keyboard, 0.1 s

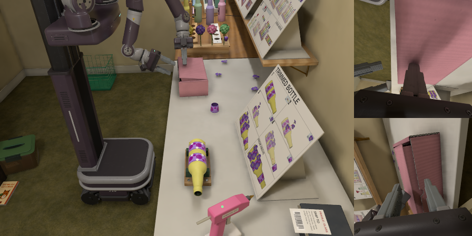R -68 661 1375, 88 48 0, -48 88 -1, 46. L 3 660 1427, 1 85 -53, 100 0 3, 0. Base. Camera 777, -3 57 82, 100 5 0

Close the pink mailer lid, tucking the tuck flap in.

-
